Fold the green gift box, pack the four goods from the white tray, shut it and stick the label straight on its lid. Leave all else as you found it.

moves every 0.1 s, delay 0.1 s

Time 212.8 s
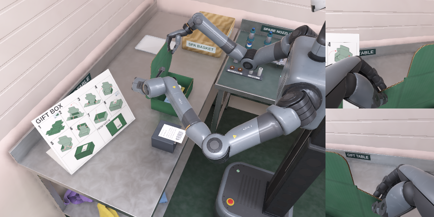C548 R510727562476579443408500540004t517536624i524558624m506557625r487555621e614723536 L480727491524579556592500461003t517463624i524444625m506444625r487445621e546701382

Ri500495500m500495500r500499500 Lt500499499i500501499m500501499r500505500
Rt500499500i500496500m500499500 Lt501494498i500503499m500502499
Rt500504499i500499500m500499499r500498499 Lt501489496i500504498m500503498r500502499
Rt501509497i500498498m500498498 Lr500502499
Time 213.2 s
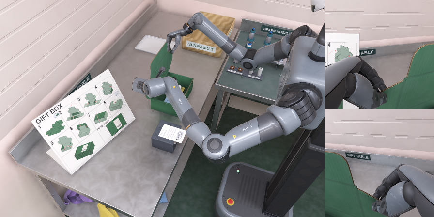C548 R510727562476579444408500540001t517537624i524554625m506554625r487554621e614723536 L480727491524579556592500460000t517463624i524446624m506446625r487449622e546701382

Rt501514495i500496497m500497498 Lt501491497i500503499m500502499
R501501500500501500500m500496498r500498499 L500500500500499500500t501491497
R502500499500505500500i500494498 L502500499500495500500i500504498
R504500497500509500500 L505500498500490500500
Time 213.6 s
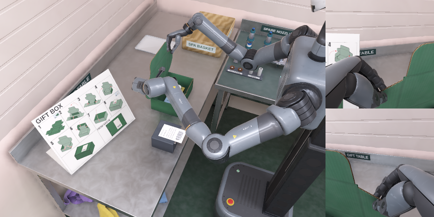C548 R510727562475579444409500541000t517539623i524555624m506554625r487553621e614723535 L480727491523579557592500462000t517462623i524446624m506446625r487448621e546701382

R506501496500513500500 L508500498500486500500t501491497
R508501495500516500500 L510500498500483500500
R508501494500518500500e515514487 L510500499500482500500t501490497
R507501494500518500500e518512493 L510500500500482500500t501489496m500503498
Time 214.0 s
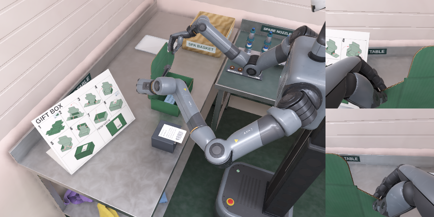C548 R512727561463579450419500559000t517539623i524554624m506554625r487554621e618729530 L482727490510579560599500483000t517462623i524447624m506446625r487448622e549705380

R507501493500517500500e518510496 L512501501500482500500
R507501491500517499500e516509496 L514501503501482500500r500504498
R507501489499517499500e515508496 L515501504501482500500
R507501487499517500500e513508495 L517501505500482499500
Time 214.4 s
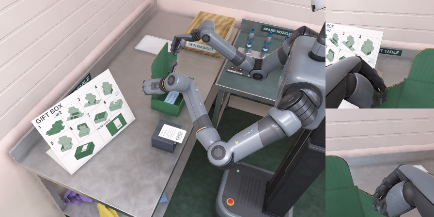C548 R515727558452579462437500578000t516539623i524554624m506554625r487554621e626733528 L487727490493579561599501510000t516461623i524446624m506446624r487447621e552712382

R508501484500517500500e510508489 L520502508500482500500
R508502480500517500500e509508488 L523503511501483501500
R508504475500516501500e511507491 L528507512504486504500
R509507473501513503500e515507494 L530512512507490508500t502491497m500502499
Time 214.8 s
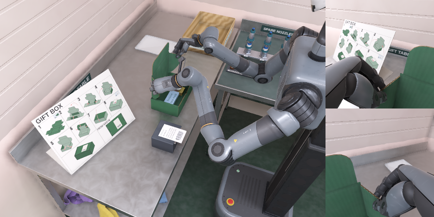C548 R519727552443579475460500591000t517540623i524556625m506554624r487551620e631737524 L494728492476578558593502536000t517461623i524444625m506446624r487450620e555718389

R511511473502509505500e523507496 L529518506509496511500
R513516475502505506500e528509492 L526523500509502513500t499492497i499509497r500499500
R515521479502501506500m500499500e534509487 L524527496509506513500
R516526483503499507500e538508486 L522530496509507513500
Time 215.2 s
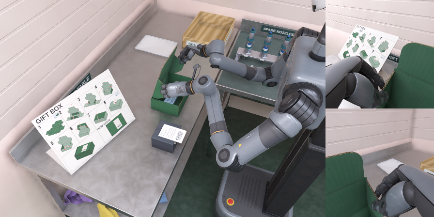C548 R525731544434574487473494596001t519538624i525560626m506552624r487551620e641740521 L505733492459563566589513543001t520461623i525440625m506448623r487450620e563725387

R515529487503498507500 L518533497509507513500e519507476
R513531489502497506500 L515534498509508513500t496491497m500502500e515505481
R511531491502498506500t498511496m500501500 L512531499507508511500e511503487
R508529492502498505500 L510526500505507508500e507501492
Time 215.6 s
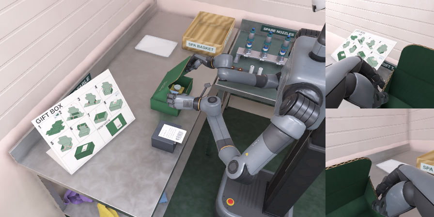C548 R533742540426567490475486596002t519538624i525561626m506552624r487551620e657743515 L512744489453543577588526540004t520464624i525439626m506447624r487450620e571728377

R504519494501497503500 L506515502503505505500
Rt498510497m500498499 L503507504
R498505497500498499500
hold
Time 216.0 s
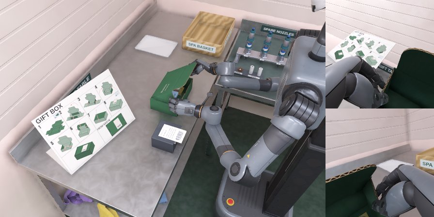C548 R535747539423563491475483595002t518538624i525562626m506552624r487551620e664743512 L513748489452536580587530539005t518465624i525438626m506447624r487450620e574729374

hold
Rt499508497i499489497
Rt499503499i500496499m500499500
Rt500499500i500501500m500501500r500501500
Rt500499500i500501500m500502500r500502500
